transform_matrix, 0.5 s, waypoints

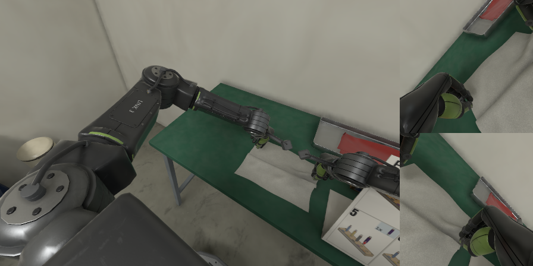R 569 -109 53, 2 -6 -100, 100 10 1, 0, tips 15 39 123, 21 49 125, 4 48 125, -13 51 122, -27 53 109. L 577 108 54, 1 7 -100, -99 17 0, 0, tips 15 -44 124, 22 -54 126, 4 -50 125, -13 -51 122, -28 -53 110. Base. Camera 89 48 582, 55 41 -73, 60 -80 0
right matrix: -0.095 0.995 0.016 0.569 0.993 0.096 -0.063 -0.109 -0.064 0.010 -0.998 0.053; gripper: 0.000; thumb: 0.015 0.039 0.123; index: 0.021 0.049 0.125; middle: 0.004 0.048 0.125; ring: -0.013 0.051 0.122; little: -0.027 0.053 0.109
left matrix: -0.168 -0.986 0.013 0.577 -0.983 0.169 0.065 0.108 -0.067 -0.002 -0.998 0.054; gripper: 0.000; thumb: 0.015 -0.044 0.124; index: 0.022 -0.054 0.126; middle: 0.004 -0.050 0.125; ring: -0.013 -0.051 0.122; little: -0.028 -0.053 0.110
base: 0.000 0.000 0.000

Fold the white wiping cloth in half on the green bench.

right matrix: -0.096 0.995 0.009 0.566 0.993 0.096 -0.068 -0.108 -0.069 0.003 -0.998 0.046; gripper: 0.030; thumb: 0.015 0.025 0.125; index: 0.021 0.070 0.126; middle: 0.004 0.070 0.125; ring: -0.012 0.068 0.121; little: -0.027 0.070 0.109
left matrix: -0.169 -0.986 0.000 0.568 -0.983 0.169 0.067 0.109 -0.066 0.011 -0.998 0.047; gripper: 0.034; thumb: 0.015 -0.022 0.124; index: 0.021 -0.071 0.126; middle: 0.004 -0.071 0.125; ring: -0.012 -0.071 0.121; little: -0.028 -0.072 0.110
